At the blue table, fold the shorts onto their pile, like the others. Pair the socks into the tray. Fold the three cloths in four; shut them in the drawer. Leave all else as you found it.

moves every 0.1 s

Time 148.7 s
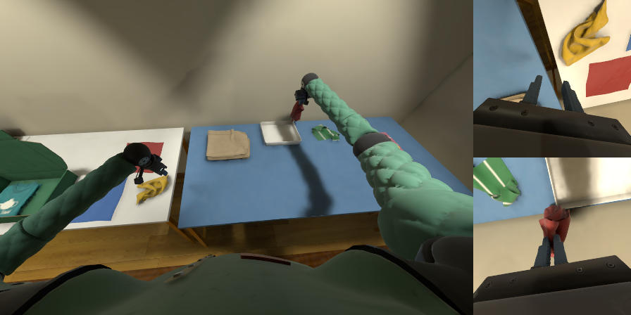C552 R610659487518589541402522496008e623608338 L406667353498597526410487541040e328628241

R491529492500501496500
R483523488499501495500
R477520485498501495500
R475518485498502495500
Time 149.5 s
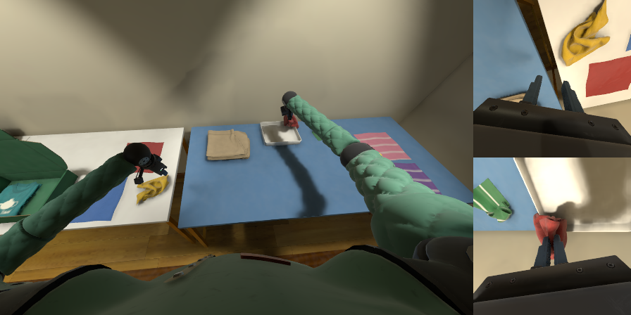C552 R593680477532587536407535498008e615619336 L406667353498597526410487541040e328628241

R478523486498502495500
R479522486498501495500
R479522486497501495500
R479522486497502494500
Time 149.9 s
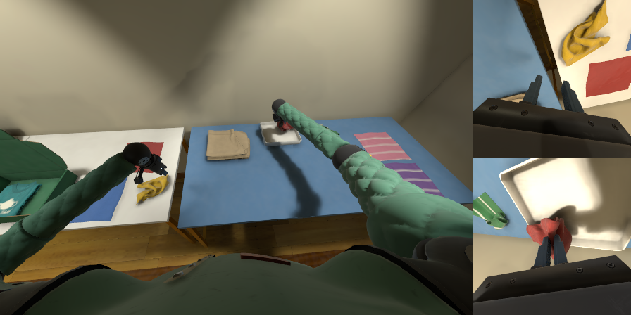C552 R584690472540586532410543499008e609622337 L406667353498597526410487541040e328628241

R479522487497502494500
R477521487497502494500
R478520486497502494500
R478519486497502494500
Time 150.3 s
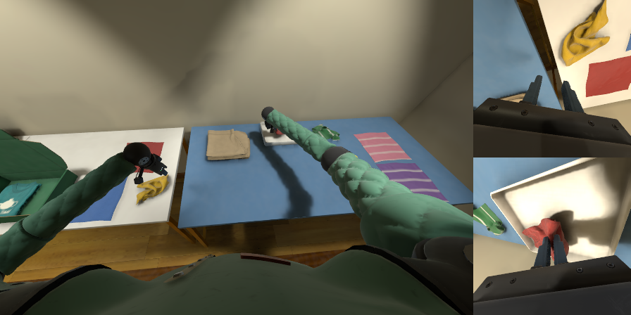C552 R575699467548583528413550499008e599626338 L406667353498597526410487541040e328628241

R477521485497502493500
R478519486497502493500
R483515489497501495500
R488510492498501497500
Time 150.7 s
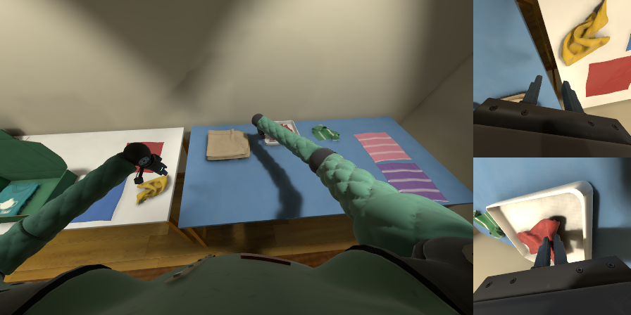C552 R565708462556579522419558499008e588630339 L406667353498597526410487541040e328628241

R495505495499501498495
hold
hold
hold
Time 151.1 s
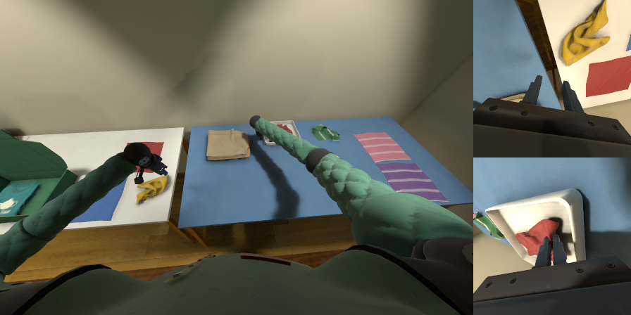C552 R563710460559578521420560499006e586630340 L406667353498597526410487541040e329628241

hold
hold
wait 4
R501498498500500500510
R501497498500500500522
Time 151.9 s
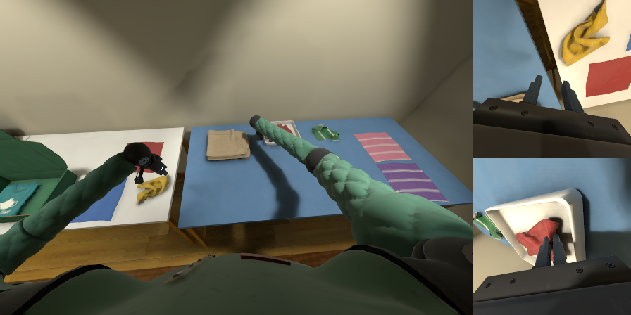C552 R563710460558579521420560499006e586630340 L406667353498597526410487541040e329628241

hold
R501497499
R501497499
hold
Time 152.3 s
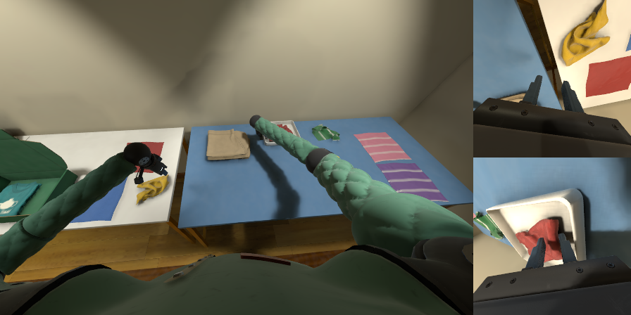C552 R563710460558578521420560499028e586630340 L406667353498597526410487541040e329628241

hold
hold
R497492496
R492484494e496494505
R487475493500500502500
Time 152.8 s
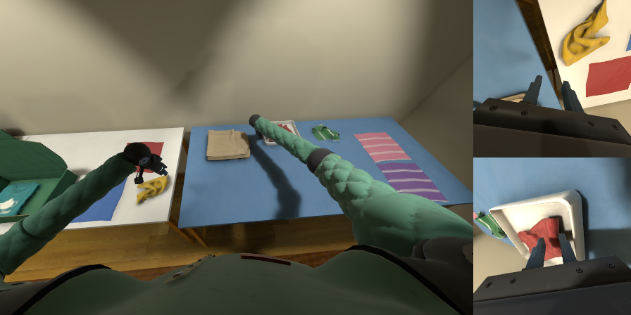C552 R561707459558578521420560499028e588629340 L406667353498597526410487541040e329628241

R487468491500499504500
R492465488500499509500
R499465486501498514500
R504465485501498517500
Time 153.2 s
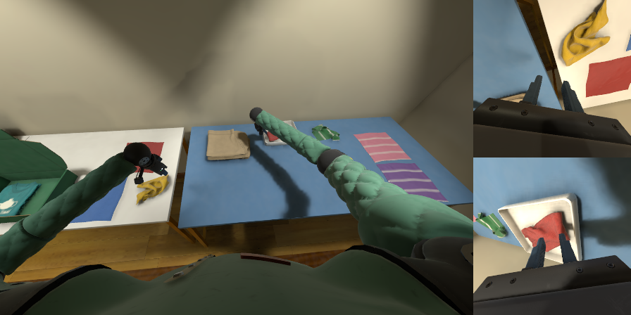C552 R558693455548585522413549498028e600629336 L406667353498597526410487541040e329628241

R505466485500498518503
R507466484500498518500e531498486
R511469482501498516506
R517472480501498515500
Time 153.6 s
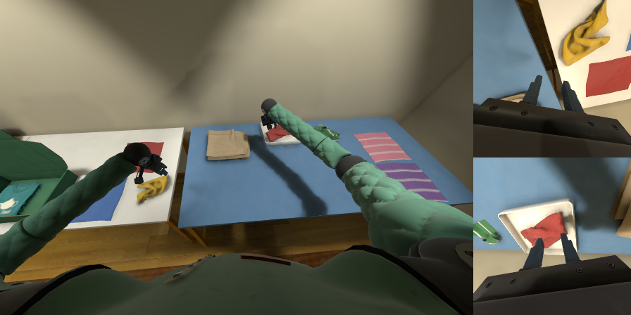C552 R560679448525594525404527495034e616629328 L406667354498597526410487541040e328628241

R521477477500498514504
R524478477500498513500
R523479478501499513500
R518484482500499510500
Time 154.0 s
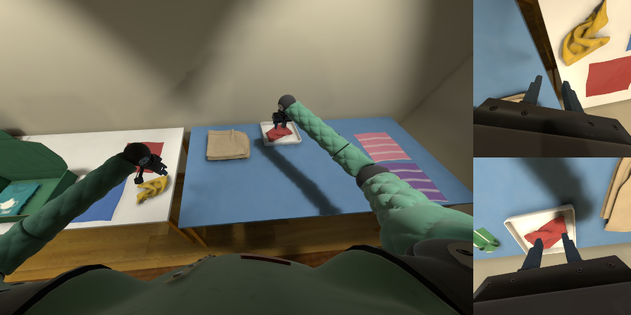C552 R568670439505596526401507493038e631630317 L406667354498597526410487541040e328628241

R513489487500499507500
R507493493
R503497497500500501503
hold
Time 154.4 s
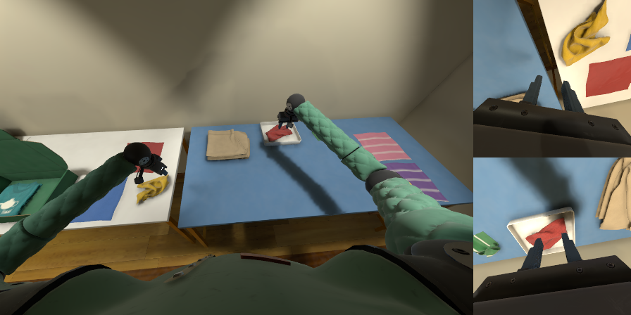C552 R572667436499597526400501492038e636630313 L406667354498597526410487541040e328628242

hold
hold
hold
hold
hold
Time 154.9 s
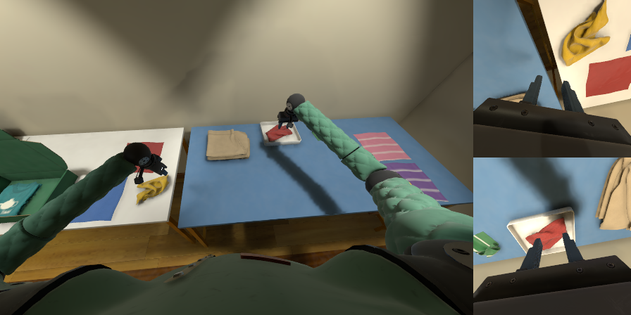C552 R572667436499597526400501492041e636630313 L406667354498597526410487541040e328628241

B500496501
B500491501
B500486501
B501482500
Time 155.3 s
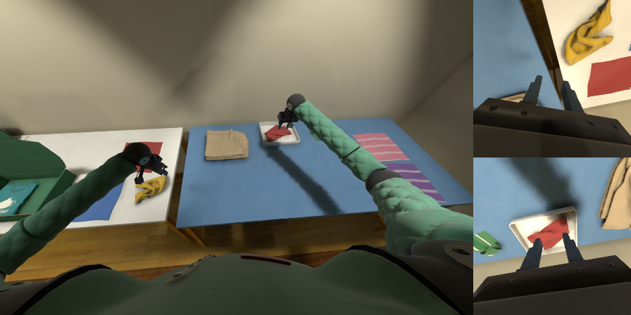C552 R573667436499597526400501492041e636630313 L407667354498597526410487541040e328628242

B501477500
R502499499 B501473500
B501469501
B501464501
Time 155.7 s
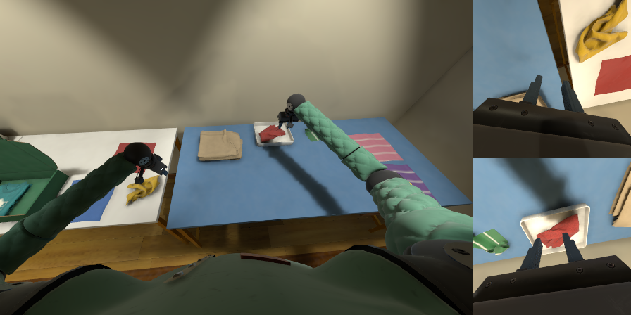C552 R572667436499597526400501492041e637630313 L406667354498597526410487541040e329628242

B501461501
B501457500
B501452500
B501451501
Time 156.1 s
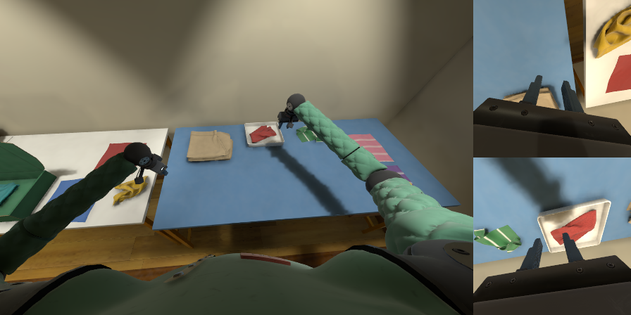C552 R572667436499597526400501492041e637630313 L406667354498597526410487541040e329628242

B501448501
B501443501
B502442501
B502440501
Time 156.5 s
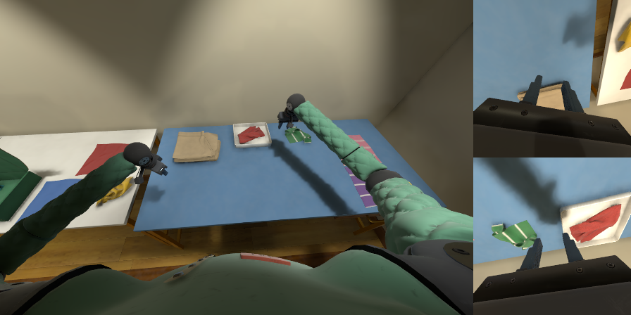C552 R572667436499597526400501492041e633630312 L406667354498597526410487541040e325628241

B501437501
B501435502
B502436501
B502434501
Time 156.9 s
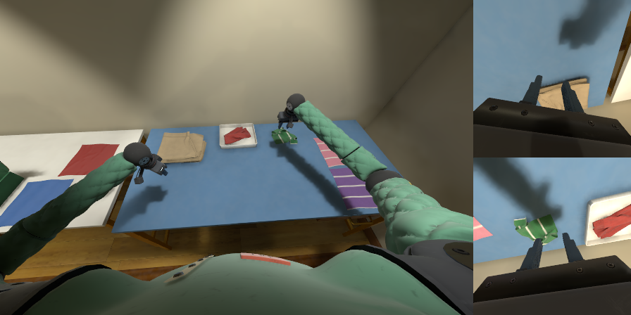C552 R572667436499597526400501492041e633630312 L406667354498597526410487541040e325628241

B502435501
B502434501
B502434501
B501435501
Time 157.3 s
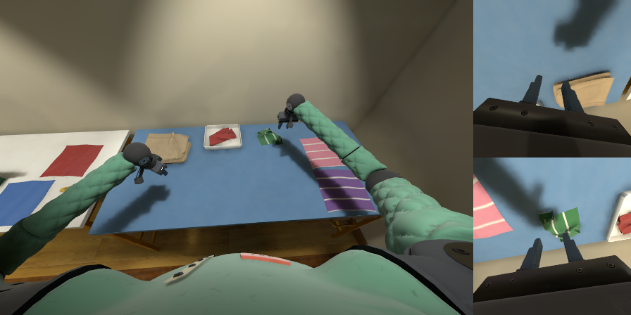C552 R572667436499597526400501492041e632630312 L406667354498597526410487541040e324628241

B501436501
B502436501
B502438502
B501439501
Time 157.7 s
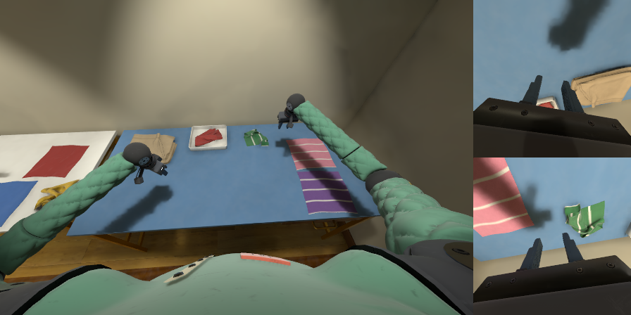C552 R572667436499597526400501492041e633630312 L406667354498597526410487541040e324628241

B501441501
B502446501
B502447501
B501451501
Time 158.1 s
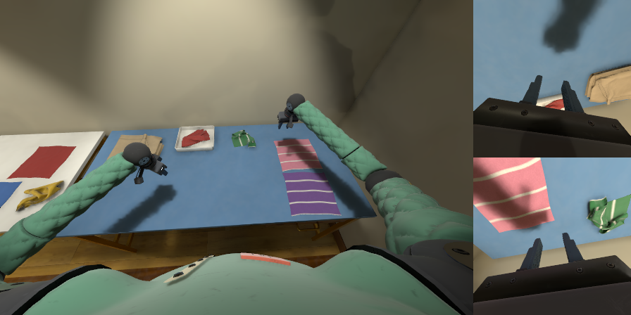C552 R572667436498597526400501492041e633630312 L406667354498597526410487541040e325628241

B501453501
B501458501
B501461501
B501466501
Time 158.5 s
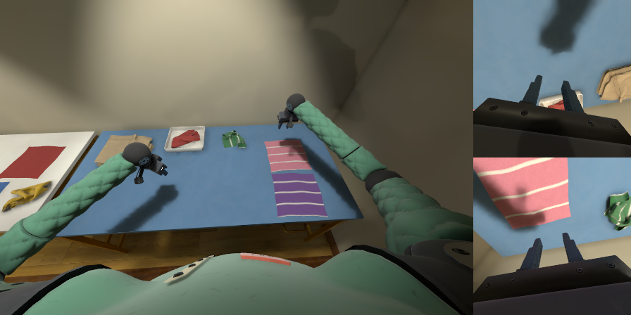C552 R571667436498597526400501492041e633630312 L405667354498597526410487541040e325628241

B501470500
B501473500
B500478501
B500483501
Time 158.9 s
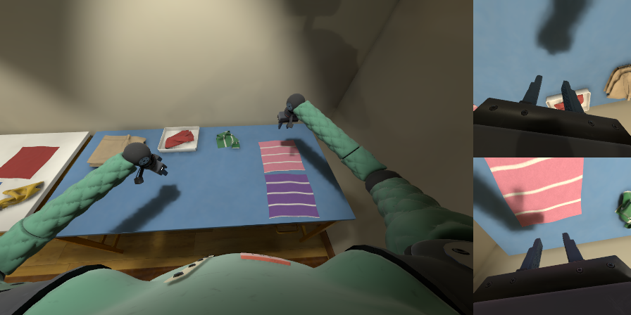C552 R571667436498597526400501492041e634630312 L405667354498597526410487541040e326628241

B500487500
B500492500
hold
hold
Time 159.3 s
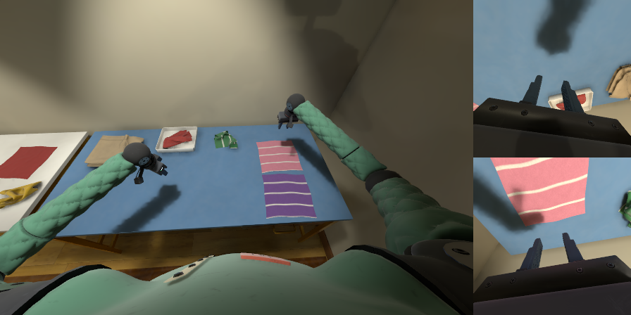C552 R571667436498597526400501492041e635630313 L405667354498597526410487541040e327628241

hold
R500499491 L510500501500499500500
R502501482499500500500 L523502502499499500500
R504504472498501500500 L537503504498498500500
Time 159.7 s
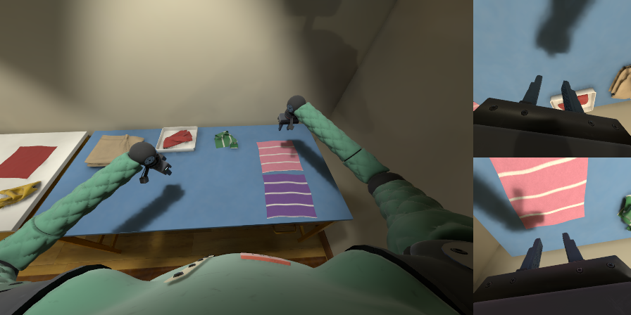C552 R572667431499597525400501492041e638630310 L412668355498597525409488540040e332632244

R505505465498501500500 L546505506498497499500
R505506462498501500500 L550505508498497499500
R503505462498501501497 L550506507498497500500
R503505462498501500500 L549506507498496500500
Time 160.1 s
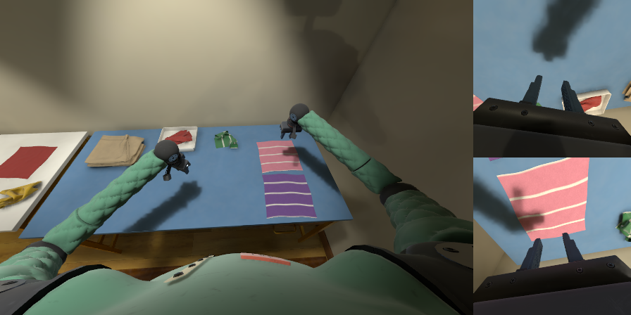C552 R573670417499597523400500493041e644632301 L430671358498598522408490537040e346645257

R502506463497501500500 L547506507498496499500
R502505462497501500500 L548506507498497499500
R502505462497501500500 L549506507498497499500
R503505463498501500500 L548505507499497499500
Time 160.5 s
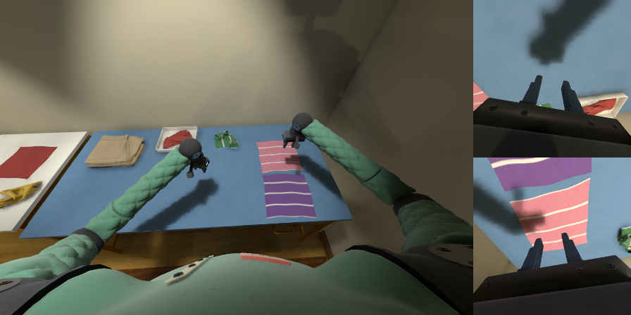C552 R574673399499598519400500495038e651632291 L454674362498598518405492531040e364656269

R502505463498501500500 L547506506498497499500
R502505461497501500500 L548506507498497499500
R501505461497501500500e513496482 L548506507498497499500
R501505463498501500500 L546505507498497499500
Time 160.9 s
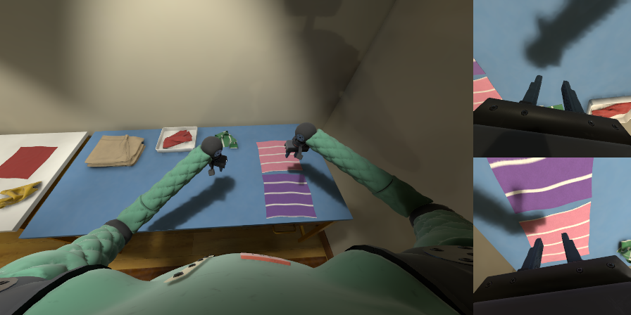C552 R575676383500599516400500497038e657630281 L474677365498599515404494527040e382663278

R501505462498501500500 L547505507498497499500
R501505461497501500500 L548506507499497499500
R502505462497501500500 L548506507499497499500
R502505462498501500500 L548505508498497499500
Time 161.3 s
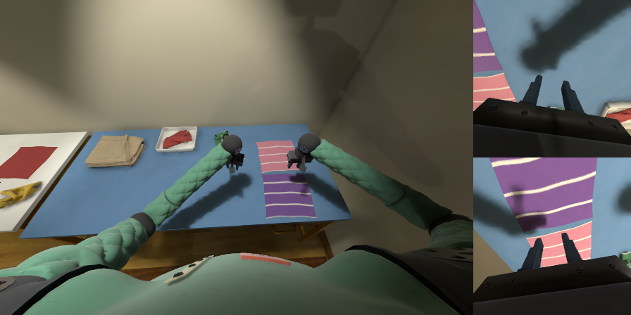C552 R576679369500599513400500498038e663628271 L493680369498599513403495523040e401667286

R502504463498501500500 L547505507498497499497
R502504463497501500500 L547506506499497499500
R501505462 L548506507499496499500
R501505461498501500500 L548505507498497499500
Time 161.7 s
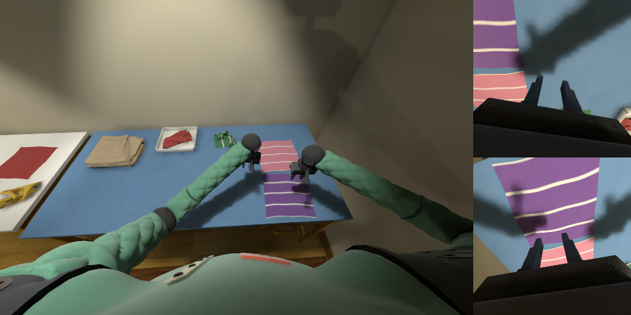C552 R576682351500600509400500499038e668623262 L516684373499600509402497518037e420668292

R501505462497501500500 L546505507498497499500
R501506462497501500500 L547505507498497499500e545493516
R500508464498501500500 L547506507498497499500e544491515
R497514467498501500500 L547509506499497499500e545491512
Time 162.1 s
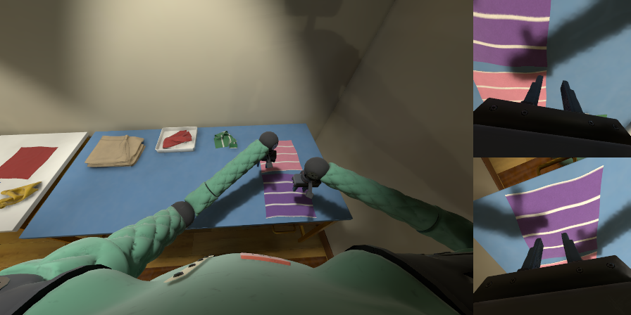C552 R577685338500600506400500501038e673618254 L534686376499600506401498514037e439666298

R494520471497500500500 L545513503499496499500e544492507
R492524475497500500500 L543518502498496499500e542493504
R491527477498500500500 L541522500498496499500e541493503
R490528479498500500500 L540525499499495499500e540492501
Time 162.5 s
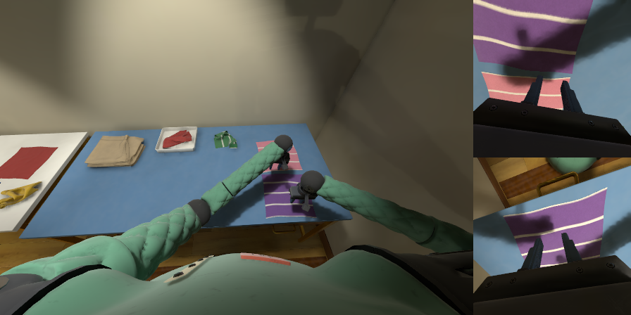C552 R573697325500600502400500501038e672621249 L556696377499600502400499507037e455663299

R490529479498500500500 L540526498499495499500e535487508
R492531483 L537529498498496499500e527482516
R494531488499500499500 L530531499499497499500e519480521
R496526493 L517530499e513487514
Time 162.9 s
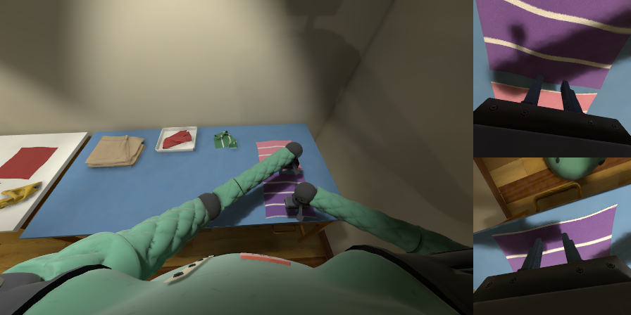C552 R570711319500600500400500501038e667628245 L571710377500600500400500502037e466658304

R498519498 L504524500500499499500e508494505
R499509499 L498513499e506498501
hold
hold
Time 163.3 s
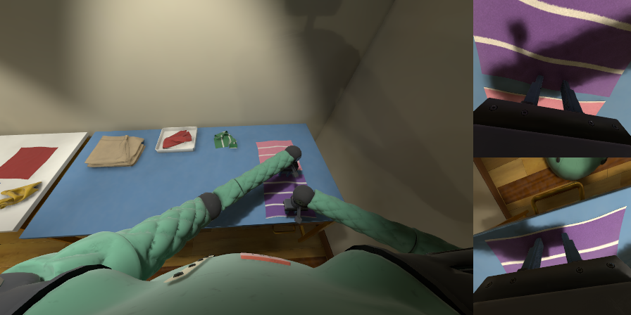C552 R570715319500600500400500501038e666630244 L571715377500600500400500501037e467657304

hold
hold
hold
L499498500
L498498500
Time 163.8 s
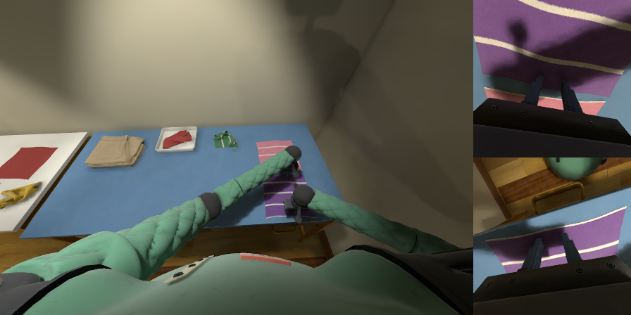C552 R570715319500600500400500501038e666630244 L571715377500600500400500501037e467657304

hold
hold
R499499499
hold
R499500499 L500500499
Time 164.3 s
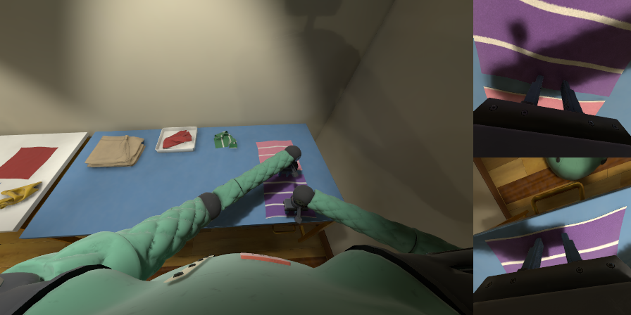C552 R570715319500600500400500501038e666630244 L571715377500600500400500501037e467657304

R499503499 L500503499
R499505499 L501505499
R499505499 L501505499
R499503499 L501503499
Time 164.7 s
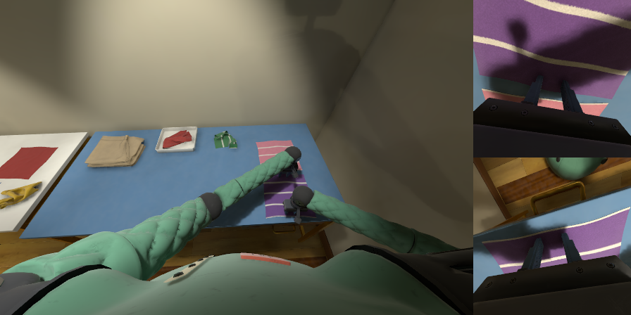C552 R570717320500600500400500501038e666631244 L572717377500600500400500501037e468657304

R499503499500500500497
L500502499500500500500
hold
hold
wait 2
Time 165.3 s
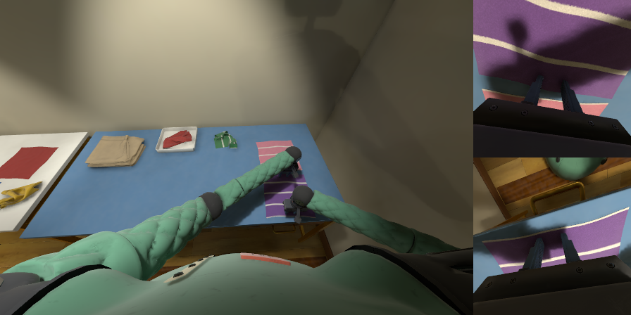C552 R571717320500600500400500501035e666631245 L572717378500600500400500501037e468657305

R500503499500500500495 L499502499500500500494
hold
hold
hold
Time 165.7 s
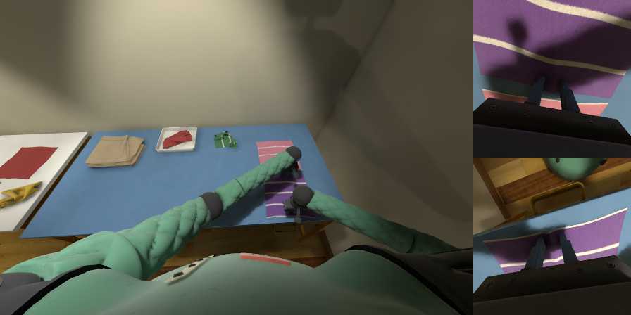C552 R571717320500600500400500501030e666631245 L572717378500600500400500501031e469657305

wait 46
R500503499501500500494 L499502499500500500494
hold
hold
hold
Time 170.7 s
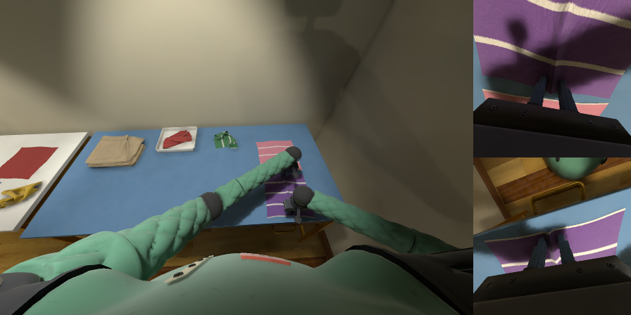C552 R571717320500600500400500501024e666631244 L572717378500600500400500501025e468657305

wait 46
R499503499500500500494 L499502499500500500494
hold
hold
hold
L499502499500500500497
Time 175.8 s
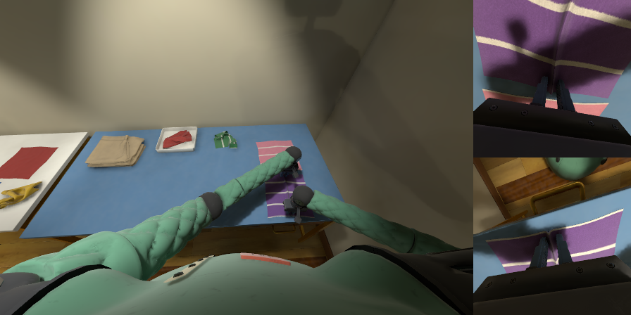C552 R571717320500600500400500501018e666631244 L572717378500600500400500501019e468657305

hold
R499503499500500500494 L498502499500500500496
hold
hold
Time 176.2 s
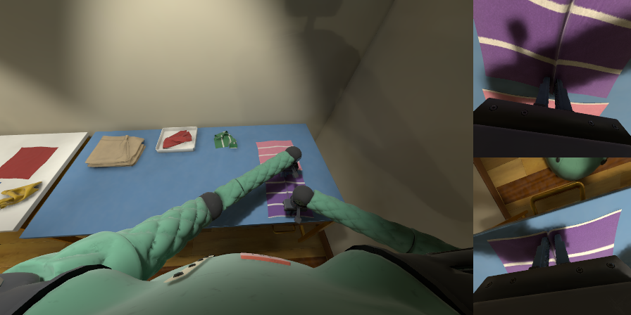C552 R570717320500600500400500501012e666631245 L572717378500600500400500501012e468657305

R500503499500501500497
hold
R499503498501500500503
R499503498501500500497 L499502498500500500496
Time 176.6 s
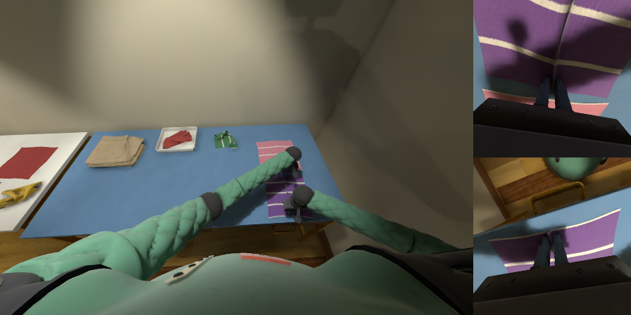C552 R571717320500600500400500501010e666631244 L572717378500600500400500501012e468657305

R499503499500500500497
hold
hold
R500503499500500500495 L498502499500500500495
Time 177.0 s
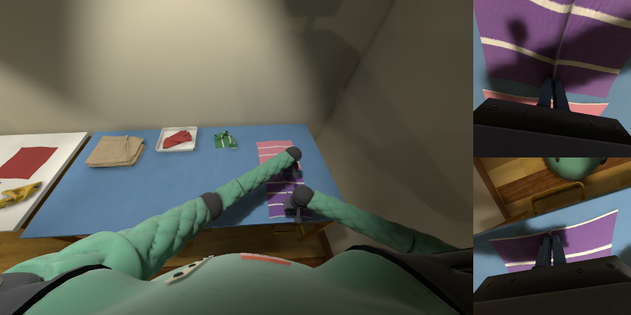C552 R570717320500600500400500501005e666631244 L572717378500600501400500501006e468657305

hold
hold
hold
hold
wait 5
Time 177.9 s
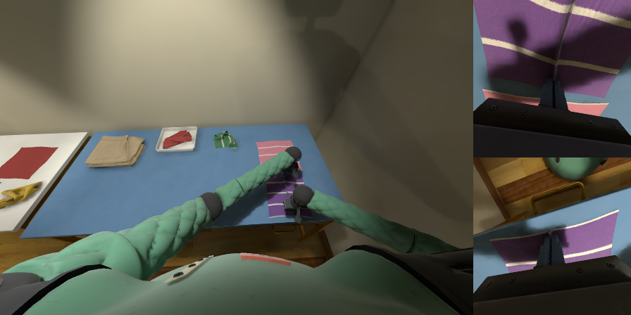C552 R571717320500600500400500501002e666631245 L572717378500600501400500501003e468657305

R499495498 L499495499
R499486498 L499486499
R499474499 L499473499
R499464498 L499464499
